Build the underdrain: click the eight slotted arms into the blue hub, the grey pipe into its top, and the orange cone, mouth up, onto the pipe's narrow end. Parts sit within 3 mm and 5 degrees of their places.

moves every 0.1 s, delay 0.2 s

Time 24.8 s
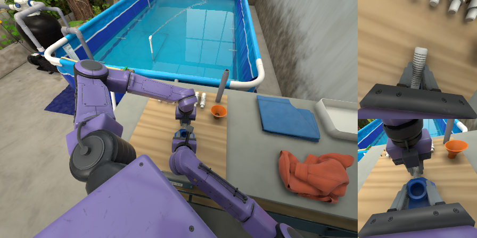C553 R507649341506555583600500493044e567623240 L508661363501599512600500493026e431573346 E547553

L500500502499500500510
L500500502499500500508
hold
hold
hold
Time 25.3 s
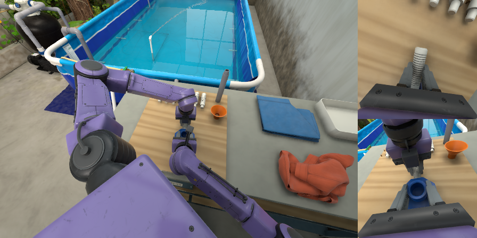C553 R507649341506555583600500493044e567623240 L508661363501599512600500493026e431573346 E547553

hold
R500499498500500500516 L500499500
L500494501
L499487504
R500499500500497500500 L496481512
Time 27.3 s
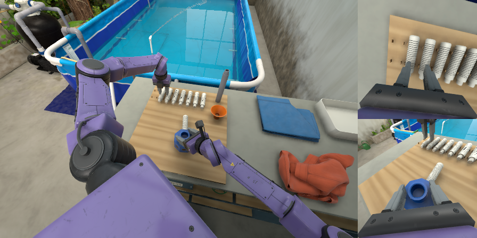C553 R505647340449554566579500561060e587609239 L476656420502600510598500480034e433573347 E547553

hold
L500499500
hold
hold
hold
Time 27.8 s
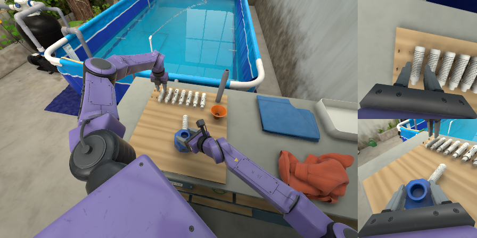C553 R505647340445554563575500566060e588606241 L473656425502599510598500478034e436573349 E547553

R500501499 L500508500
L500515500
R500502499 L501521500
R500503499 L501521500
L500517499
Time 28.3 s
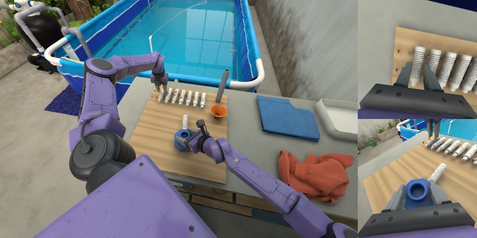C553 R505648340445554563575500566060e588606241 L473658426502599510598500478034e437574349 E547553

L500511499
L500505500
L500502500
hold
hold
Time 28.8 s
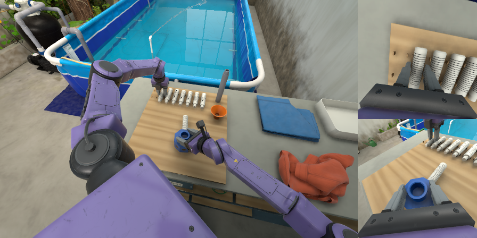C553 R505648340445555563575500566060e587607240 L473665425502599510598500479034e440576350 E547553

R500500500500500500460 L500500500500499500466
R500499500500500500460
R500499500500500500460
R500499500500500500490
R500500499500501500490 L500496499
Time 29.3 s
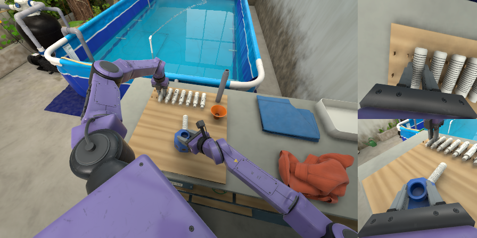C553 R505648340445555563575500566046e587607240 L473665426502599510598500479026e440576350 E547553

R500500500500504500490 L501489499
R501500500500509500500 L504479495
R501500500500515500500 L509470487
R501500500500520500500 L517468475
R502500501500522500500 L525474462500499500500
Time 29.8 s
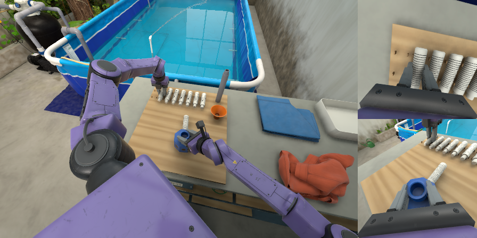C553 R505648340448555565578500563046e587608239 L473662425502599510598500479026e438575349 E547553

R502500501500523500500 L532483453499498500500
R502500501500523500500 L536492448499496500500
R502500501500524500500 L538497446499495500500
R502500501500524500500e475515502 L539500444499495500500
R502500501500523500500 L539500444499495500500
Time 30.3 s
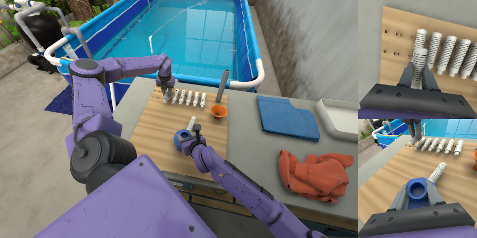C553 R506648340471555578594500535046e580618237 L484652410502599511598500482026e428572345 E547553

R502500500500523500500 L538500444500495500500
R502499500500520500500 L537501446500496500500e506500504
R501499500500516500500 L535503448500496500500
R501499499500510500500 L529509454499497500500
R500499499 L519517463499497500500
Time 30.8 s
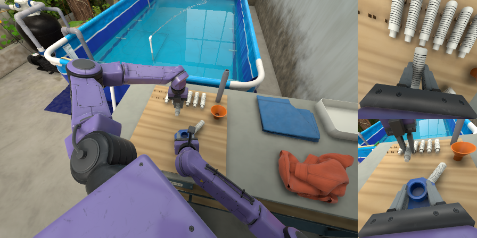C553 R507649340499555584600500502046e570623239 L501652386501599511599500489026e428572345 E547553

L510521474
L504520484
L501514491
hold
hold
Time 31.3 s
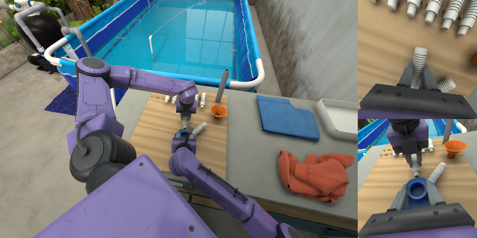C553 R507649340506555583600500493046e567623240 L509659371500599510600500493026e433572347 E547553

hold
L499500497
L498500494500499500500
L498499491
L498499489
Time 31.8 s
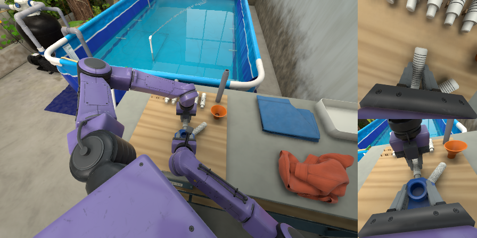C553 R507649340506555583600500493046e567623240 L509661369501599510600500493026e433572348 E547553

L499499488
L499500486
R500500502 L499500483
R500501504 L499499482
R500502504 L499499484
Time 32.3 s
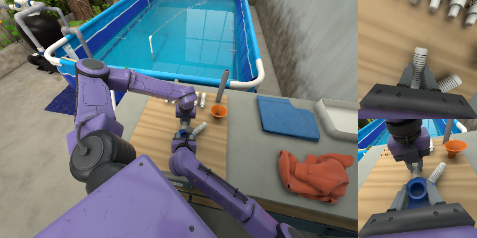C553 R507649340506555583600500493046e568623240 L508661365500599510600500494026e432573347 E547553

R501503506 L499500483
L500500484
L500500487
R502502507 L500500493
R502501506 L501500500
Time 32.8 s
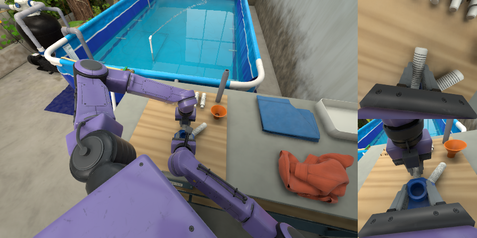C553 R506648340507556583600500492046e567622241 L508661362501599513600500493026e431573346 E547553

R502500504 L501499504
R501500503 L501499507
hold
R500500498 L500499503
hold
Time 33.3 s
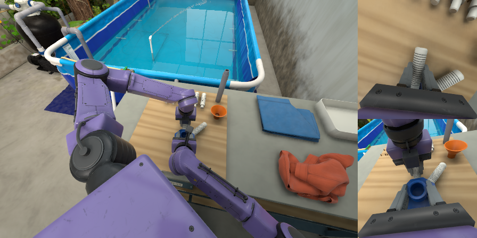C553 R507648341506555583600500493046e567622241 L508661363501599512600500494026e431573347 E547553

hold
L500500502499500500510
L500500502499500500508
hold
hold
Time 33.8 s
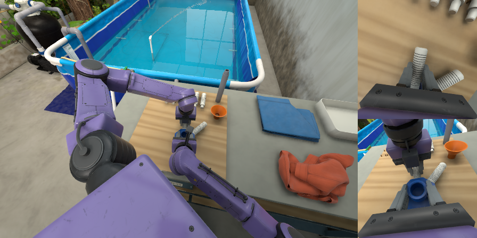C553 R507649341506555584600500493046e567622240 L508661364501599511600500494037e431573347 E547553

R500499500500500500514 L500499500
L500494501
L500489504
R500500499500497500500 L498482510
R499499499500494500500 L495479519500501500500
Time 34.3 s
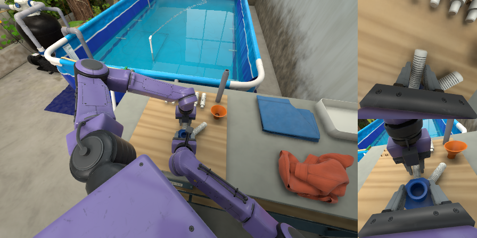C553 R507648340506554584600500493060e568622240 L508660364501599511600500494034e431573347 E547553

R499498500500488500500 L489483532500502500500
R499497500500482500500 L483491544500503500500
R499498500500479501500 L478498553500504500500
R498498500500477501500 L476502557500505500500
R498498500500477501500e520493493 L475503559500505500500
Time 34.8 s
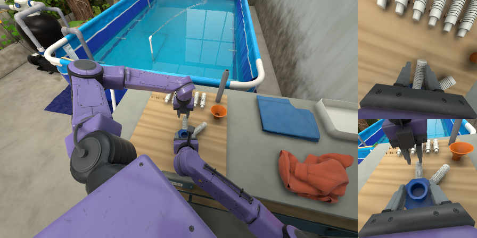C553 R506648340496555584600500505060e572622239 L505654374501599510600500492034e428572345 E547553

R498499499500477500500 L474503559501504500500
R498500499500477500500 L474503559501504500500
R498500499500477500500 L474504559501504500500
R498500499500477500500 L475504558501505500500
R499500499500478500500 L477503555501505501500
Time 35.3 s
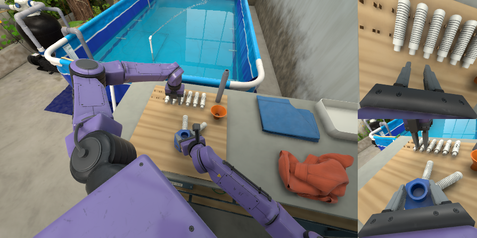C553 R505648340468555577592500539060e581618237 L494655399502599510599499485034e430572346 E547553

R500500499500482501500 L481502545
R500500499500487501500 L487501533501502500500
L493501518
hold
R499499499500499500500
